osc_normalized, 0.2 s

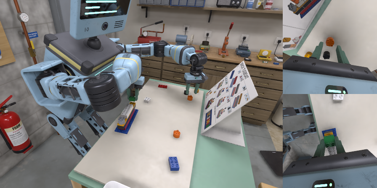R 348 -21 103, 0 0 -100, 99 11 0, 31. L 630 237 68, 0 0 -100, -89 -46 0, 44. Base. Camera 648 -690 571, -30 80 -52, 93 37 3

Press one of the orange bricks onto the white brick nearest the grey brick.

[0.000, -0.009, -0.065, 0.000, -0.001, -0.010, 0.61, 0.000, -0.001, -0.081, 0.000, 0.000, 0.000, 0.20, 0.000, 0.000, 0.000]
